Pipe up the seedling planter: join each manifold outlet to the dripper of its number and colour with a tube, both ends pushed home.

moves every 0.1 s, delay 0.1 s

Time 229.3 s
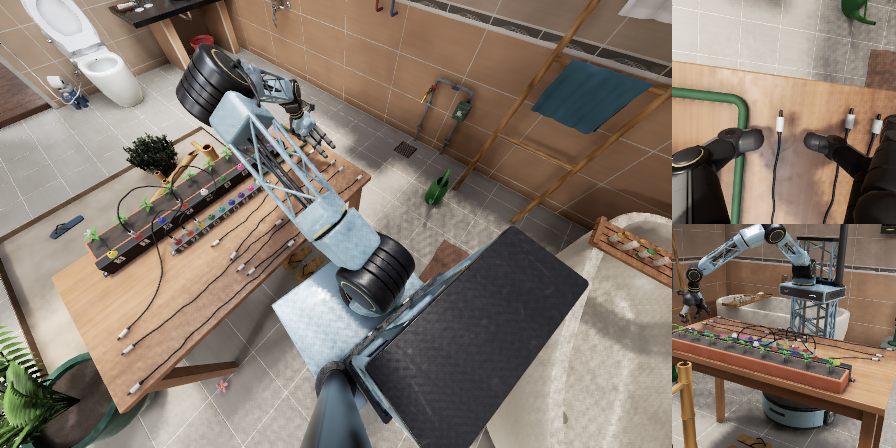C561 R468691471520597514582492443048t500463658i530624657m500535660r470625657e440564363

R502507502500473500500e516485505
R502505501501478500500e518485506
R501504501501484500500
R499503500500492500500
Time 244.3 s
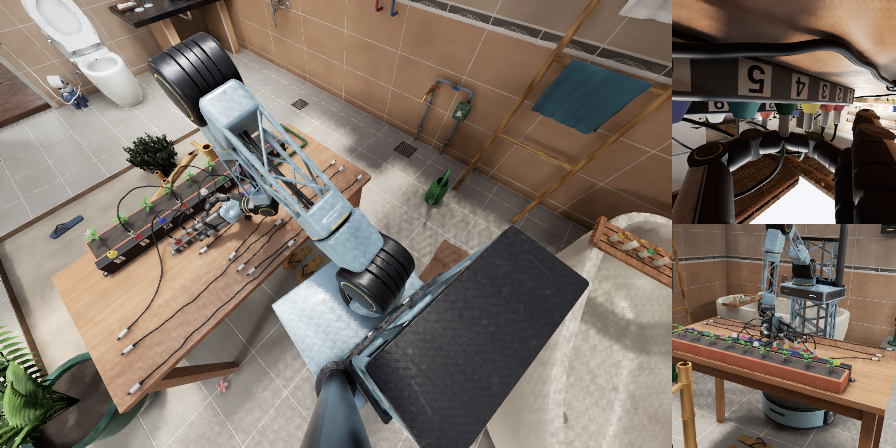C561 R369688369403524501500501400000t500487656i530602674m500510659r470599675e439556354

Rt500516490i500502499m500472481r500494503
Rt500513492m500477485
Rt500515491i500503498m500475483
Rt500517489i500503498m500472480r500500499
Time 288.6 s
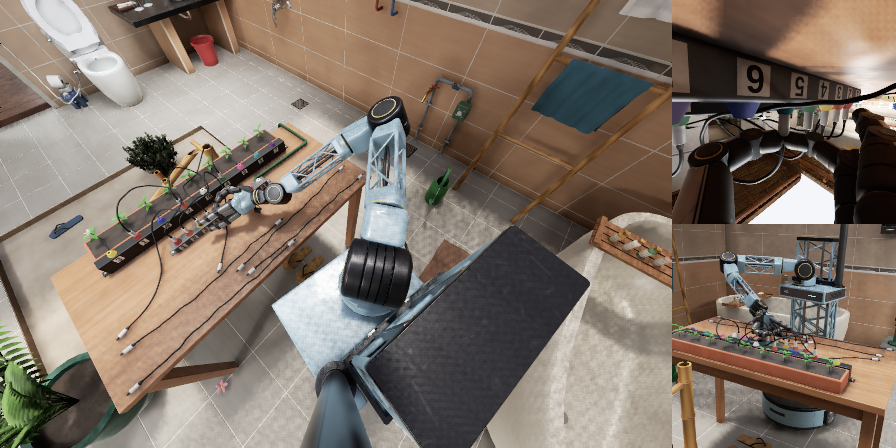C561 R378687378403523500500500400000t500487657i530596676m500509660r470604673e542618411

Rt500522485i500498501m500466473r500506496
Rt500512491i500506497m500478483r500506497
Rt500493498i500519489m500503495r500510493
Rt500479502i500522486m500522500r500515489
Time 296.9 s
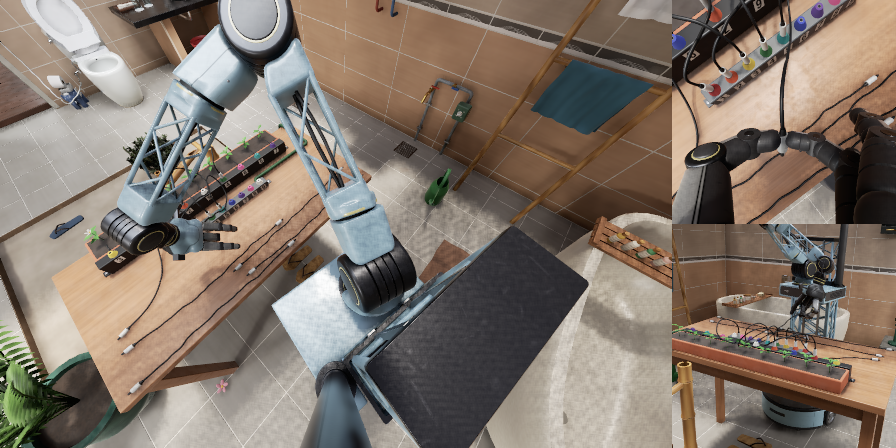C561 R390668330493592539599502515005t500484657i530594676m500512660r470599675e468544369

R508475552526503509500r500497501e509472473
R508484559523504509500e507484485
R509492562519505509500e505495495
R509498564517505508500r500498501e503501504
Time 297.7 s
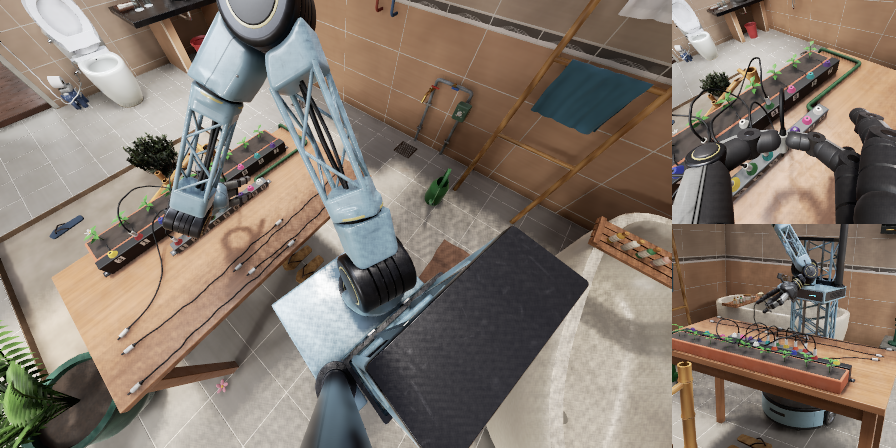C561 R397658379482554582598517510005t500484657i530594676m500512660r470595676e475533361

R510503566514501506500e506515520
R510503565513499505500e507516521
R510504565513499504500e508517523
R510506565512498502500e508520524
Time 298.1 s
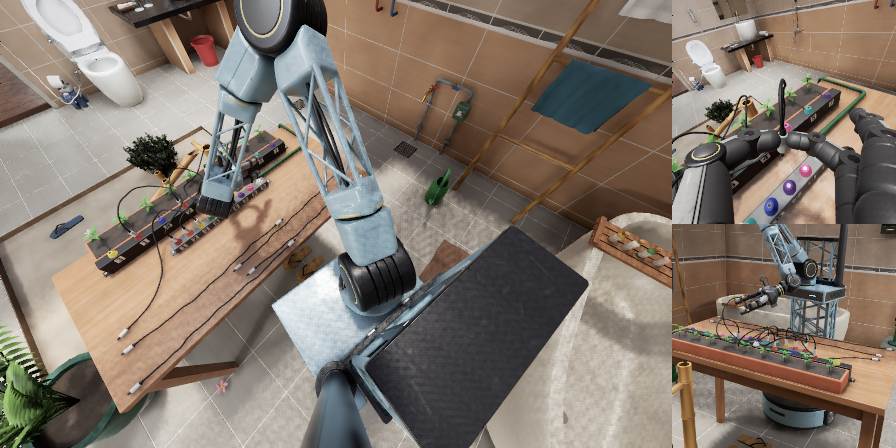C561 R400658406478537590596523514004t500484657i530594676m500512660r470595677e478538369

R510511564512497499500e507522524
R510516564511495496500e505524524
R510523561511494494500e503528525
R509532557510493490500e500532525
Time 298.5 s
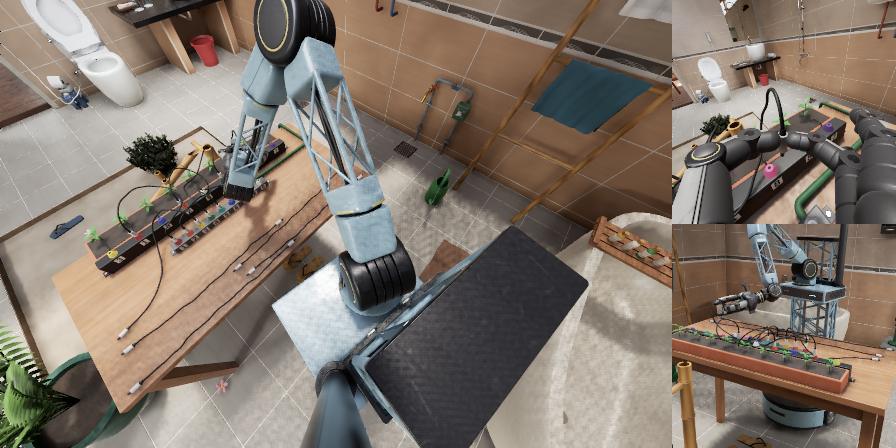C561 R404662432474523594596517522004t500484657i530594676m500512660r470595677e481547378

R508537548508493489500e497533523
R506534533505495491500e495528517
R504525518502497494500e496520511
R502514508
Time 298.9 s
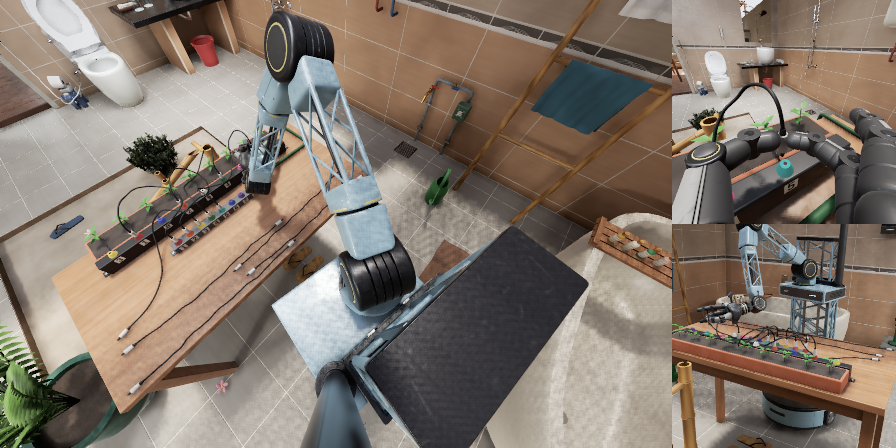C561 R406675449469517594595502531004t500484657i530594676m500512660r470595677e480559386

R501505503500500499500m500464470
Rt500520487i500497501m500467475r500497501
Rt500517490i500492503m500471480r500494502
Rt500513492i500491503m500476484r500494502
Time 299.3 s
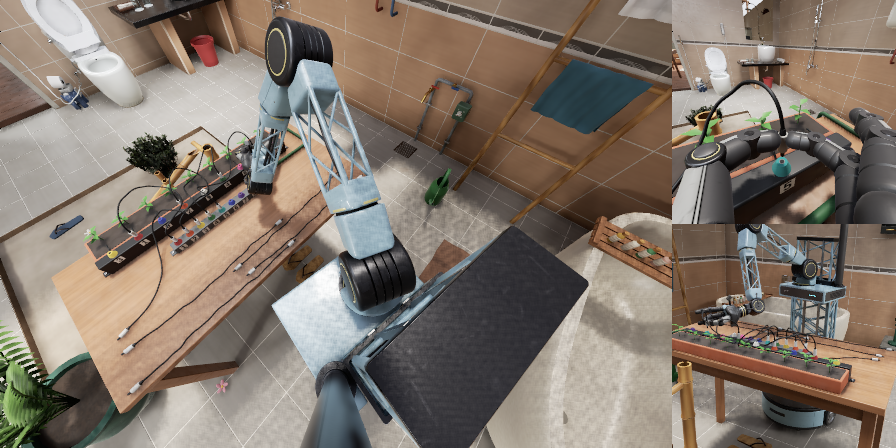C561 R406677451469517593595500532005t500484657i530593677m500512661r470593677e479561388

R501502500502500501500t500511494i500497502m500480488
R501506500505500503500i500502499r500501500
R501509499505500504500t500512493i500505498m500478486r500503499
R501508499i500505498r500504498
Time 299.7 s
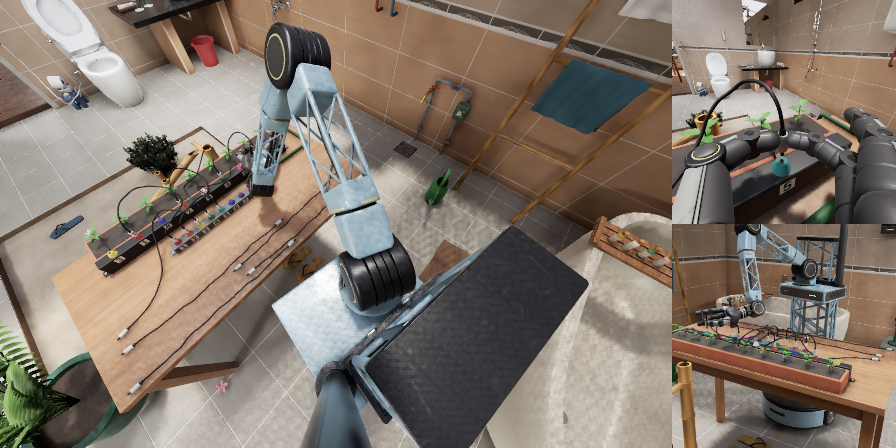C561 R406679451468513594595502532005t500483658i530589679m500512661r470590678e478564389

R501505499t500511493m500480487
R500504500i500503499r500502499
R499504500r500502499
R500503500
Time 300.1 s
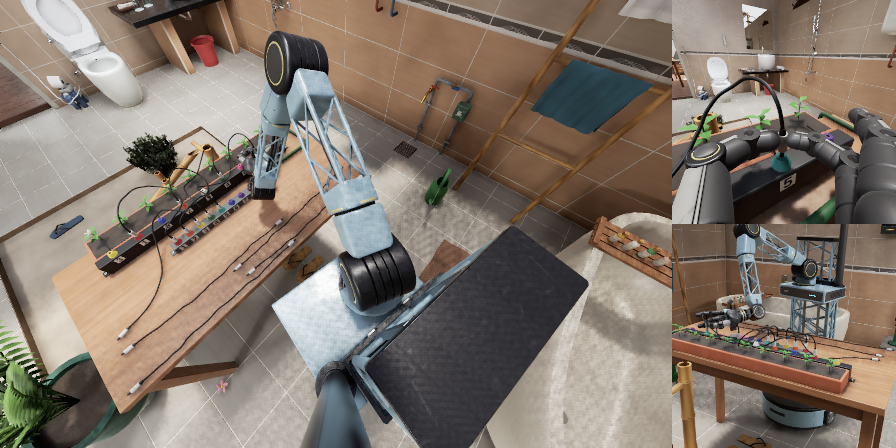C561 R407681451468511594595503532005t500483658i530593677m500512661r470593677e476568390

hold
R500501500
hold
hold
R500502500
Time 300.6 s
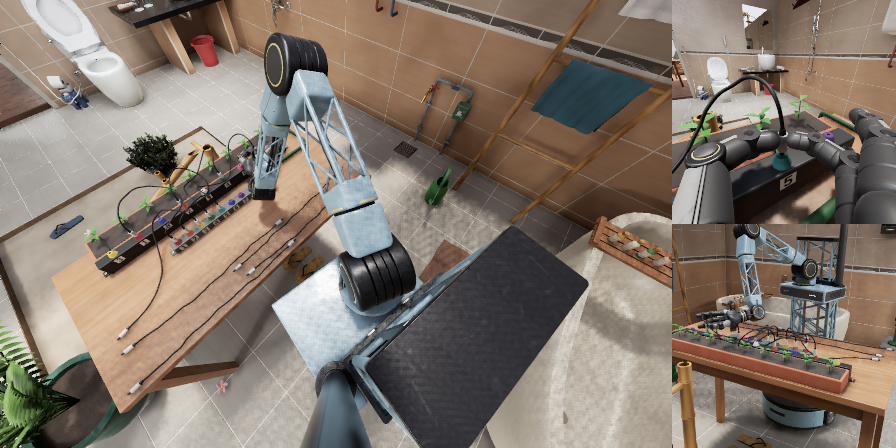C561 R407682451468511594595503532005t500483658i530594677m500512661r470594676e476569391

R500503500e501505503
R500504500t500513493m500478486
R500505500t500515491m500475483
R500505500t500517489m500471479
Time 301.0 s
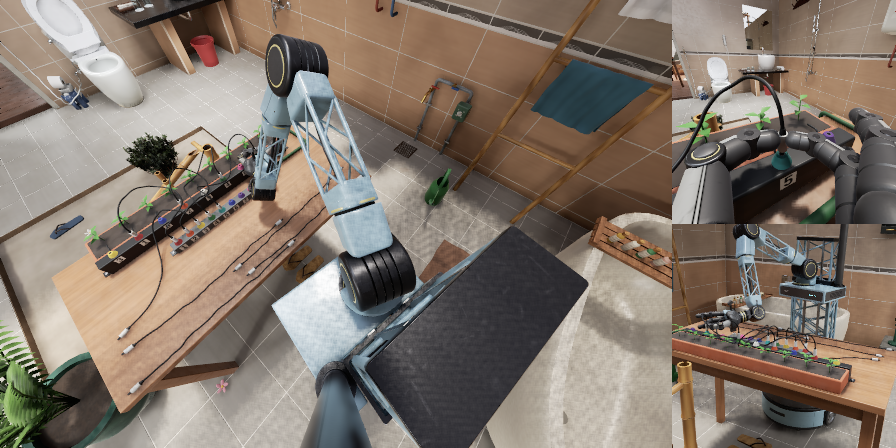C561 R406682451468511594595503532005t500483658i530594677m500512661r470594676e476570391

Rt500519487m500468476
Rt500522485m500466472
Rt500524483m500463468
Rt500518488m500470478
R501502500t500506497m500488494
R501501500t500499500m500499500
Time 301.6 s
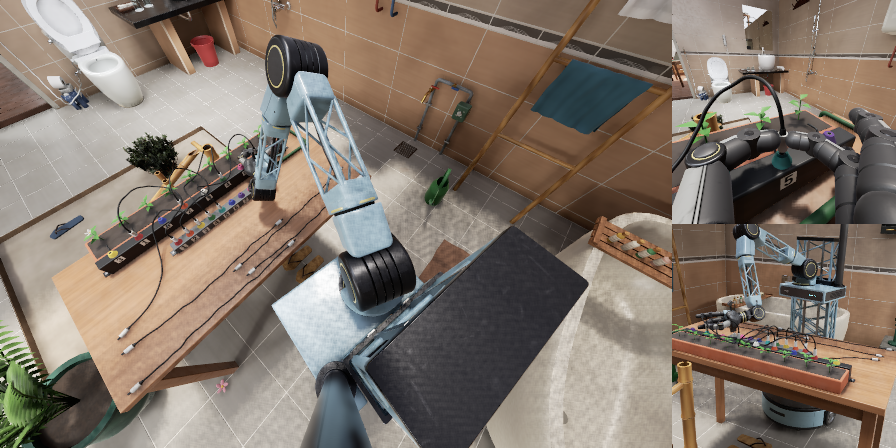C561 R406682451468511594595503532005t500484658i530594677m500512661r470594676e476570392

Rm500501500
R500500500t500499500
R499496501t500499500m500502500
R499492501501500499500t500496500i500512494m500505500r500511494
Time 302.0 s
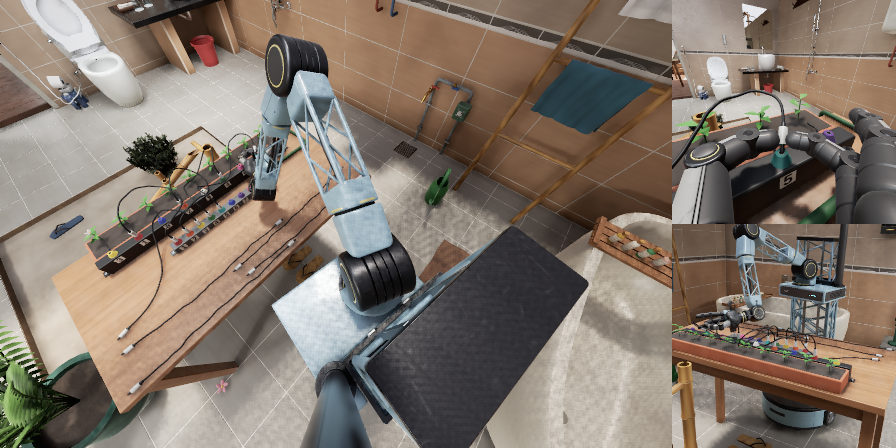C561 R407682451468511594595503532007t500482658i530594677m500512661r470594676e476569391

R499492501t500493500i500517491m500508499r500517491
R499494501501500499500i500520488m500508499r500522487
R499496501500500499500t500497500i500516489m500505499r500518488
Ri500514490r500514490
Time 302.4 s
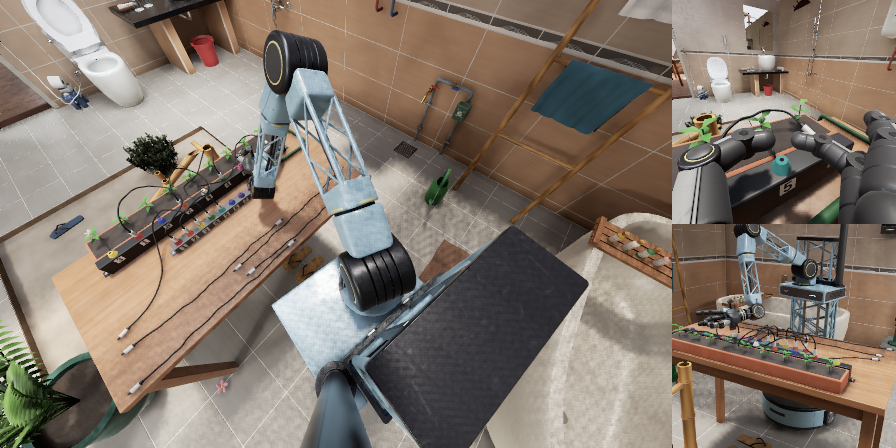C561 R406680451468510594595501532020t500477658i530611667m500520660r470613666e476567390

Ri500510493
Ri500507495r500505496
Rt500499500m500501500
R500499500t500496500m500505500r500501499
R500498500t500495500i500501499m500506500
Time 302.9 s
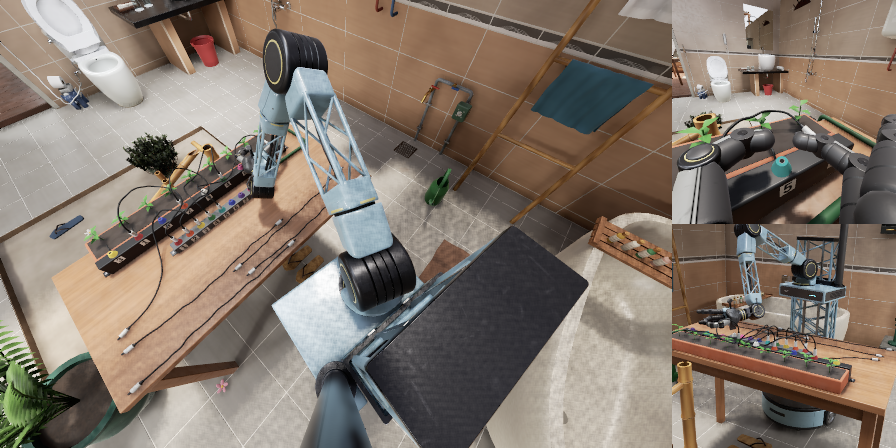C561 R406679451468511594595500532021t500476658i530624658m500521660r470624658e476567390

R500498500
R500497500m500502500e504499501
R501496499
R502494496500501499500
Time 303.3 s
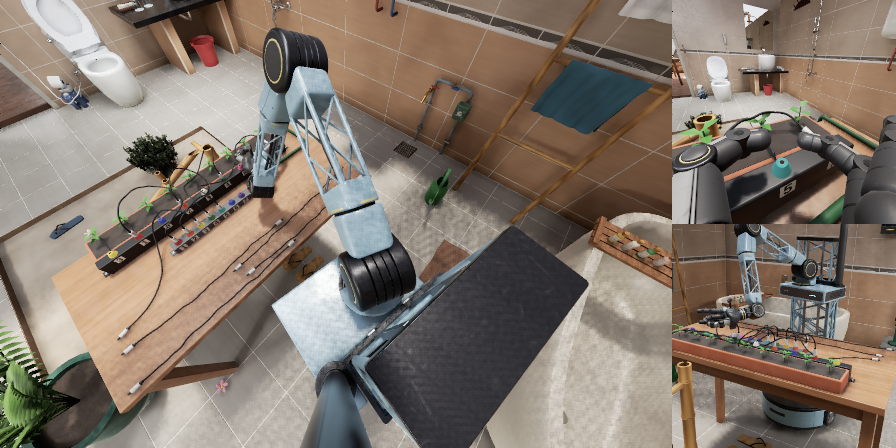C561 R406678451468511594595500532031t500472658i530624657m500526660r470624657e477566390

R504489489498504496500
R505484482496509493500e496478485
R505479481494515491500e498478485
R504479484492520491500e494480484
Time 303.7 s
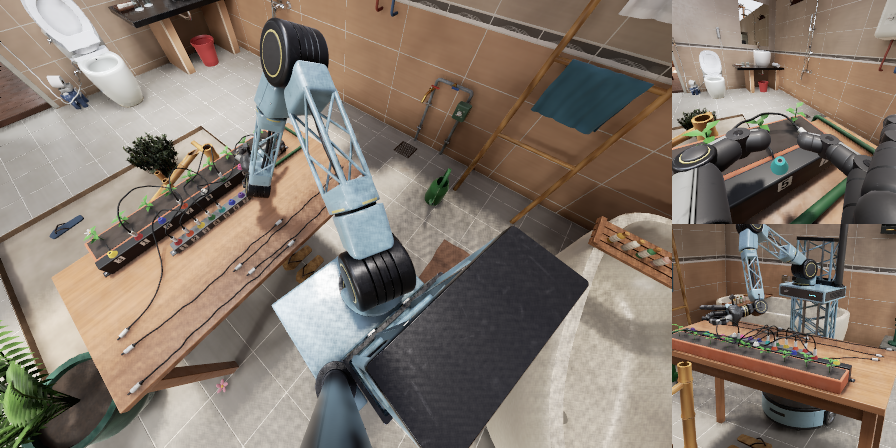C561 R408674447475515596596496526032t500472658i530625657m500526660r470624657e476560386

R504478491491524494500e491483484
R502476498490528499500e492488487
R501477506488530504500e496494493
R500480511486529508500e501498499
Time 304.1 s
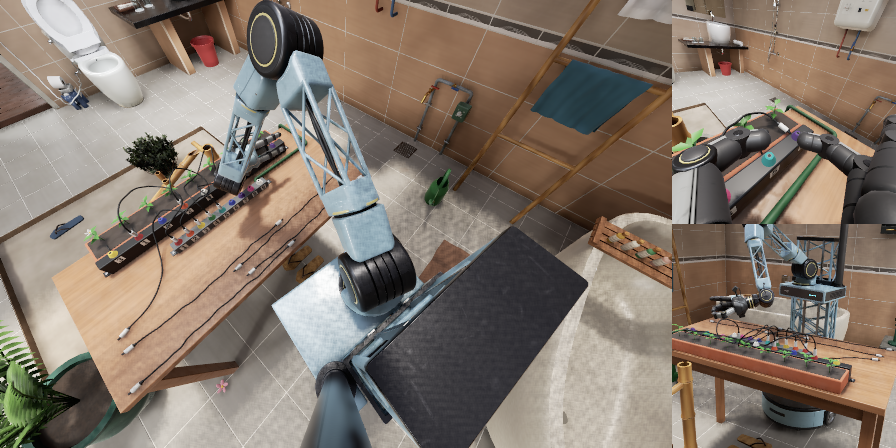C561 R410666443507527596599490495032t500472658i530625657m500526660r470624657e474554380

R500482514486528512500e506501504
R501485516485527515500e511505509
R502488518485525517500e515506511
R503491519485524518500e518507513
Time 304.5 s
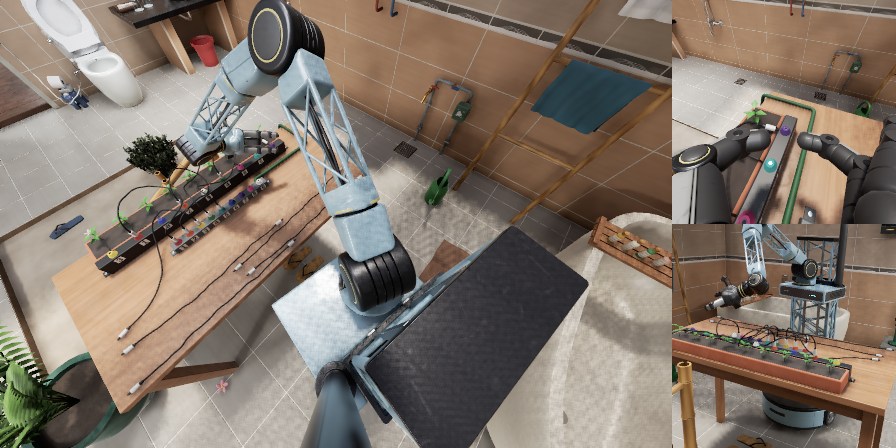C561 R411659448537549579590500457032t500472658i530625657m500526660r470624657e476554381

R503494519485522520500e521510516
R503498519484521521500e525512518
R506501519484520522500e528513519
R505505518484519522500e531516520
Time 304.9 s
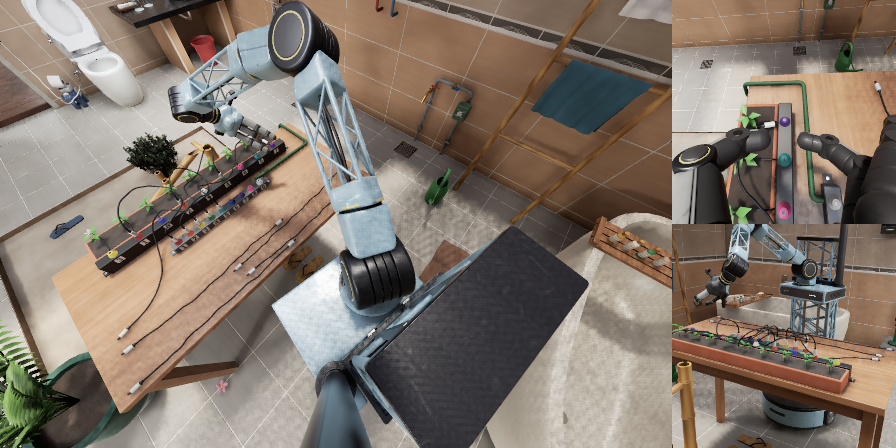C561 R412657454542575551569510429032t500472658i530625657m500526660r470624657e484558388

R505508517484518523500e534519521
R506511517484517524500e537521521
R507513516485517524500e540522520
R506515515485517524500e542526520
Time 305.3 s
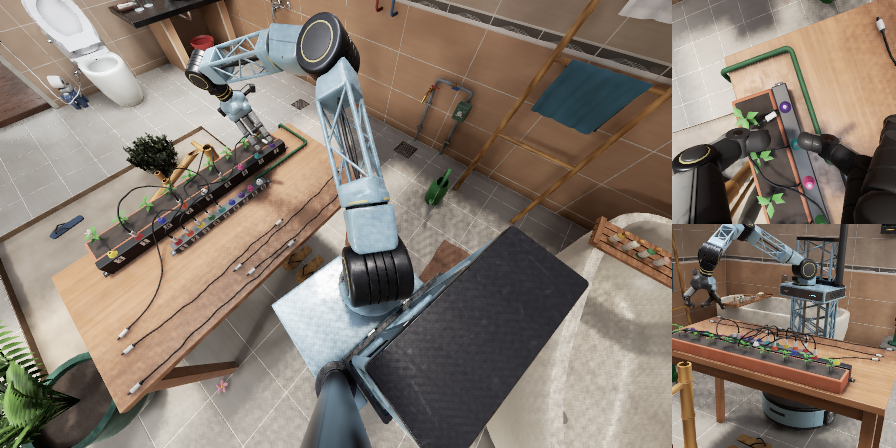C561 R413660461524595522544510411032t500472658i530625657m500526660r470624657e497565396

R506518514485517525500e545530520
R506520515485518525500e547535519
R506520514487516523500
R505518511490513517500
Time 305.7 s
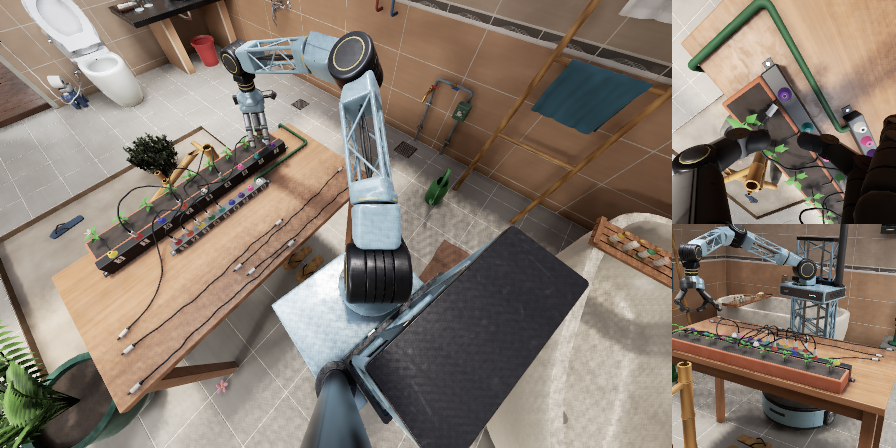C561 R415667466493600499517500401032t500472658i530625657m500526660r470624657e514577404

R504514507494508511500
R501508503
R500503501500501502500
hold
